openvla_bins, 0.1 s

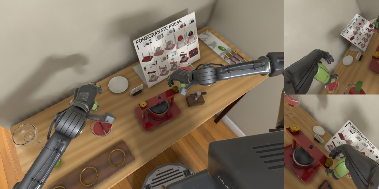R 163 -33 854, 2 50 87, -65 -66 39, 40, tips 14 19 124, 23 74 125, 6 73 125, -10 41 59, -21 40 54. L -178 19 694, 2 20 98, 0 98 -20, 44, tips 15 -18 124, 24 -77 125, 7 -76 125, -10 -41 66, -21 -40 59. Base. Camera 915, -2 -50 -87

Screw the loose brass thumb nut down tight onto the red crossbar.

128 128 128 128 128 128 106 128 128 128 128 128 128 128 128 128 128 128 128 128 126 128 128 128 128 128 128 128 116 128 128 128 128 128 128 128 128 128 128 128 128 128 128 128 128 128 128
